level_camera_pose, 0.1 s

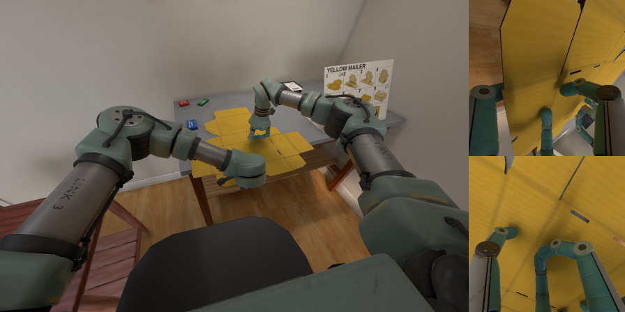R 106 487 565, -2 100 4, 29 5 -96, 37, tips 0 -60 149, 5 -8 127, -6 -8 127. L 37 500 390, -1 80 61, -81 -36 46, 44, tips 0 30 133, 26 -15 133, -26 -15 132. Base. Camera 504, 0 73 69, 100 0 0
R526622391498600504529505404037t500500500i500500500m500500500 L509625347499580561419464546044t500500500i500500500m500500500 B500500500

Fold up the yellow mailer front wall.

R527629388502600492529492405023t500519502i484499485m516498484 L509625348499580560419464546044i499501500
